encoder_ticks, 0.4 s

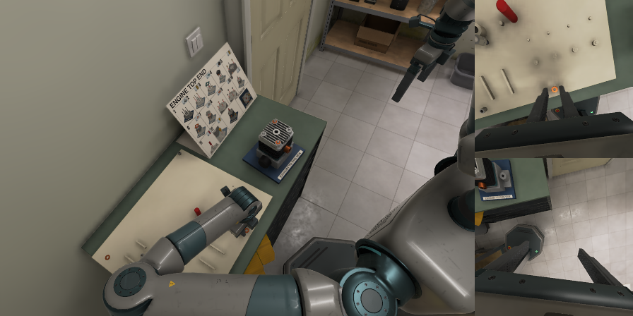R joints 159 -16 130 133 35 51 109, 353 -400 328, 0 0 -100, 0 -100 0, 128. L joints 99 55 -122 138 -106 70 96, 403 267 35, 0 0 -100, 19 -98 0, 29. Torso joints 741. Base. Camera 168 412 988, 44 -27 -86, -62 -78 -6
3857,1867,3525,3560,2443,2624,3294,128,3172,2673,656,3617,843,2840,3137,29,741,0,0,2048

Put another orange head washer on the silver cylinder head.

3857,1867,3525,3560,2443,2624,3294,128,3171,2668,658,3617,843,2841,3141,29,741,0,0,2048
